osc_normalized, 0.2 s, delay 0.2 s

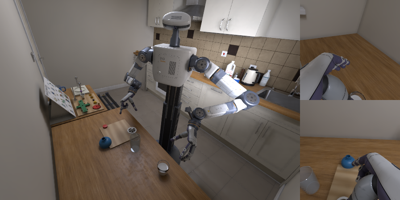R 399 -159 1047, 36 50 -78, 82 -57 2, 72, tips 15 -12 123, 16 105 124, 6 43 75, -10 40 66, -21 39 59. L 533 264 1057, 54 -54 -64, -71 -71 0, 96, tips 15 12 123, 21 -106 124, 4 -106 125, -13 -107 122, -28 -104 102. Camera 1038 363 1620, -76 -41 -50, -50 86 5

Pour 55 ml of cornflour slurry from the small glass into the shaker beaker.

[0.003, 0.006, -0.048, 0.000, 0.000, 0.000, -0.49, 0.001, 0.012, 0.003, -0.009, -0.013, 0.001, 0.000, 0.000, 0.000, 0.000, 0.000, 0.000, 0.000, 0.000, 0.000, 0.004, -0.004, -0.045, 0.000, 0.000, 0.000, -1.00, 0.000, -0.012, 0.003, 0.000, 0.012, 0.003, 0.000, 0.015, 0.000, 0.000, 0.016, 0.000, 0.000, 0.009, 0.006]
